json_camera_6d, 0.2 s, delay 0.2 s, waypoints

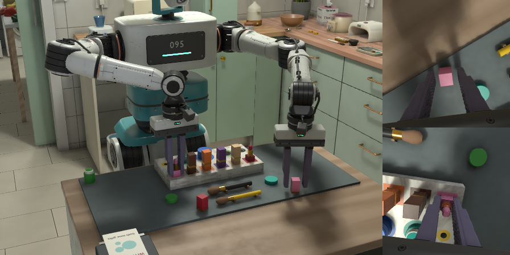R -45 121 1413, 1 93 38, -93 15 -34, 21. L 290 152 1367, 1 93 37, -100 0 2, 40. Base. Camera 698, -1 -93 -38
{"right": {"position": [-0.045, 0.121, 1.413], "rotation": [0.372, 0.343, -0.863, -0.928, 0.152, -0.340], "gripper": 0.021}, "left": {"position": [0.290, 0.152, 1.367], "rotation": [-0.020, 0.374, -0.927, -1.000, 0.001, 0.022], "gripper": 0.040}, "base": [0.000, 0.000, 0.000]}

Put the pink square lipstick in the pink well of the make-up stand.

{"right": {"position": [-0.045, 0.121, 1.413], "rotation": [0.371, 0.343, -0.863, -0.928, 0.151, -0.340], "gripper": 0.029}, "left": {"position": [0.290, 0.152, 1.367], "rotation": [-0.010, 0.373, -0.928, -1.000, 0.007, 0.013], "gripper": 0.008}, "base": [0.000, 0.000, -0.001]}
